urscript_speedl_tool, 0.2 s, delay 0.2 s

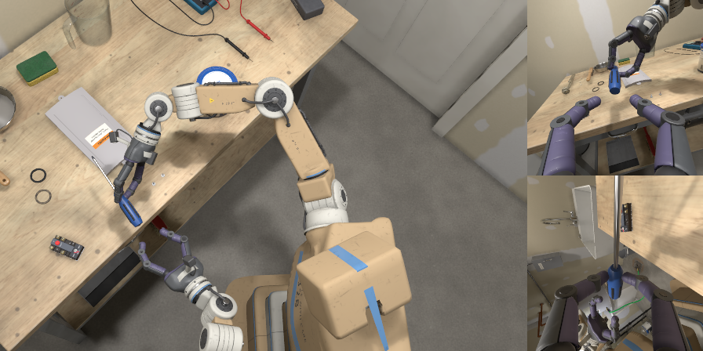R -181 1261 421, -34 52 -78, 33 85 42, 18, tips 0 -17 145, 0 18 145. L -97 1261 314, -66 19 73, 75 20 63, 42, tips 0 30 146, 0 -29 147. Camera 2311, 12 93 36, 99 -13 0

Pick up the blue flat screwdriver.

speedl(in_tool([0.000, 0.000, 0.000, 0.00, 0.00, 0.00]), a=5) # right
rq_move(248) # right
set_thumb([0.000, 0.000, 0.000]) # right
set_index([0.000, 0.000, 0.000]) # right
speedl(in_tool([-0.002, 0.000, 0.097, 0.00, 0.01, 0.00]), a=5) # left
rq_move(169) # left
set_thumb([0.000, 0.000, 0.000]) # left
set_index([0.000, 0.000, 0.000]) # left
